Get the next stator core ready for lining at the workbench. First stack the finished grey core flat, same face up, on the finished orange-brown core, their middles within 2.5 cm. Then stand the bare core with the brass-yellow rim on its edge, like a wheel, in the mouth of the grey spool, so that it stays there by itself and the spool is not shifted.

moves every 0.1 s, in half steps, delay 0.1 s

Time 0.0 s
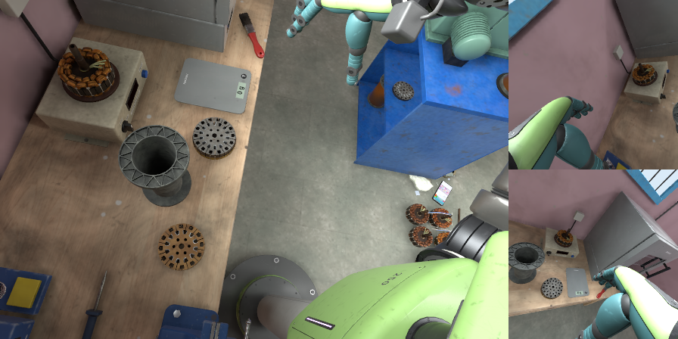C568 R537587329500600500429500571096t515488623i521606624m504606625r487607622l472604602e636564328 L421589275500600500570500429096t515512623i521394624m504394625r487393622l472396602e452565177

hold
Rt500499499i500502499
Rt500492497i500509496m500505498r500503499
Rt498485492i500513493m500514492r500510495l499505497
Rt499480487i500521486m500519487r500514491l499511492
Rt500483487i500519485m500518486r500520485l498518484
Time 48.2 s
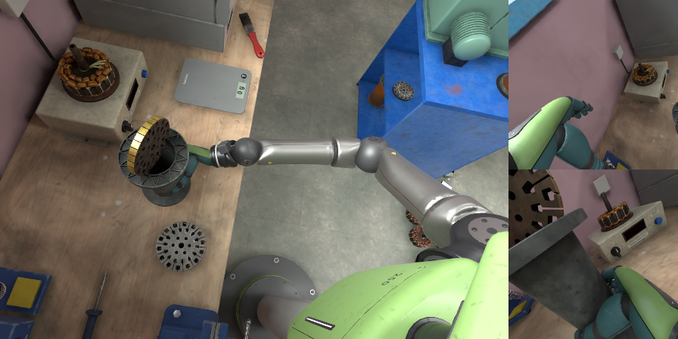C568 R466692315433536435430500572083t515500625i521599626m504598625r488598621l473598605e601672329 L421589275500600500570500429096t515512623i521394624m504394625r487393622l472396602e452565177

Rt500504501i500498501m500499501
R501500502t500499500i500499500m500501500r500501500
Rt500499500i500499500r500502500l500502499
Rt500499500i500501500m500502499r500503500l500503498
Rt500499500i500502500m500503500r500503500l500504498
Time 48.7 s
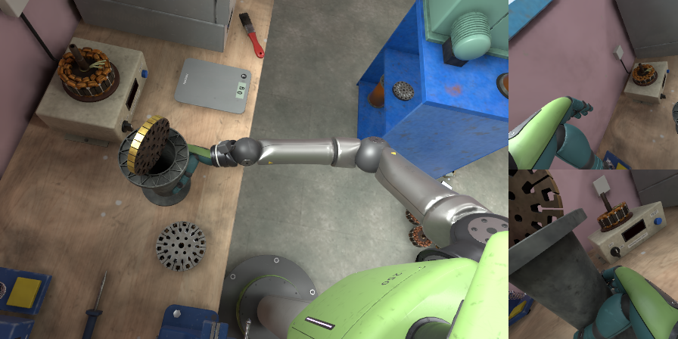C568 R466692315433536435430500572088t516497625i521601625m504599626r487599621l472599605e601672329 L421589275500600500570500429096t515512623i521394624m504394625r487393622l472396602e452565177

Rt500493499i500506498m500507500r500507500l500508495
Rt500491497i500507496m500508499r500509499l500509494
Rt500491497i500509495r500507499
Ri500510495m500503499
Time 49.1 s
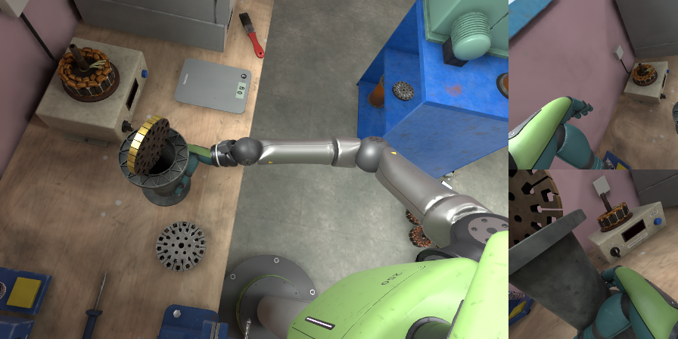C568 R466692315433536435430500572096t516490623i521606624m504606625r487607621l472608600e601672329 L421589275500600500570500429096t515512623i521394624m504394625r487393622l472396602e452565177

Rt499495498i500509493m500504498r500503499l499503498
Rt500493496i500508494m500507496r500506496l500505496
Ri500502498l500504497
Rl500501500
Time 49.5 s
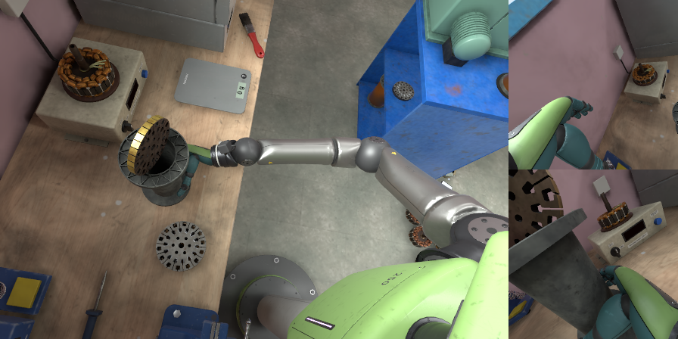C568 R466692315433536435430500572096t515483620i521615618m504612622r487612618l472613596e601672329 L421589275500600500570500429096t515512623i521394624m504394625r487393622l472396602e452565177

R501500502t500497499r500502499
R508498507
R515496514t500497499i500501499m500502499r500502499l500501499
R525496524
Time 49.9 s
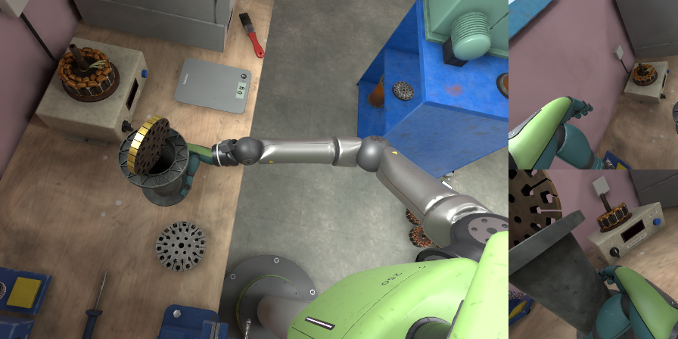C568 R467691316433536435430500572096t515479618i521615619m504615621r487615617l472612597e602672330 L421589275500600500570500429096t515512623i521394624m504394625r487393622l472396602e452565177

R532494533i500502498m500502498r500502498
R540492540t497499499i500502499m500502499r500502499l500503498
R545486544502500499500t500498499i500502499m500502499r500502499l500503497
R552478549505500496500t499498498
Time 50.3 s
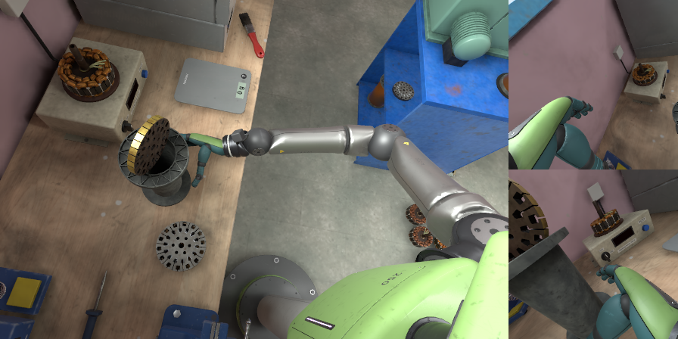C568 R475690323433536435431500572096t514477617i521617618m504617619r487618615l472614596e608665335 L421589275500600500570500429096t515512623i521394624m504394625r487393622l472396602e452565177

R553470550505500494500t500499499m500501499
R555464554505500494500t500500499
R553464550505498494500e548456517
R543468540505498494500e538468511
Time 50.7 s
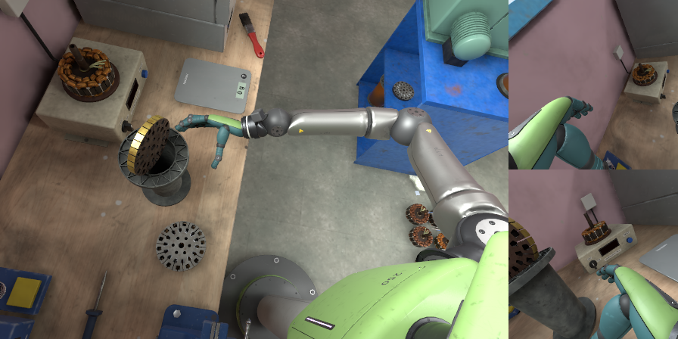C568 R487684335434541437431500572096t514476616i521618617m504619618r487618615l472615594e618654341 L421589275500600500570500429096t515512623i521394624m504394625r487393622l472396602e452565177

R533476530504500495500
R522484519503500498500
R512490513
hold
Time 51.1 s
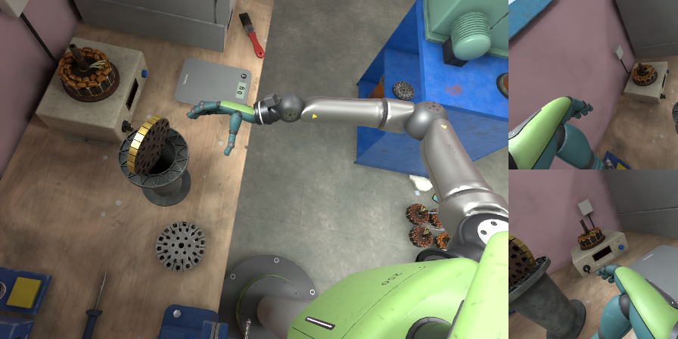C568 R493679341436545438431500572096t515476616i521618617m504619618r487619615l472615594e625649343 L421589275500600500570500429096t515512623i521394624m504394625r487393622l472396602e452565177

R501500502
hold
hold
hold
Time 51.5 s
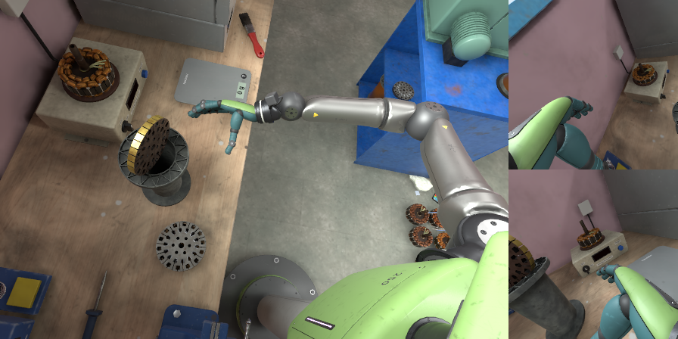C568 R493679341436545438430500572096t515476616i521618617m504619618r487619615l472615594e625649343 L421589275500600500570500429096t515512623i521394624m504394625r487393622l472396602e452565177

hold
hold
hold
hold
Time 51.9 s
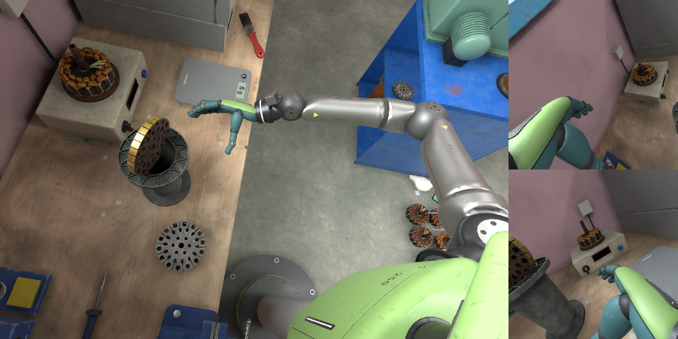C568 R493679341436545438430500572096t515476616i521618617m504619618r487619615l472615594e625649343 L421589275500600500570500429096t515512623i521394624m504394625r487393622l472396602e452565177

done
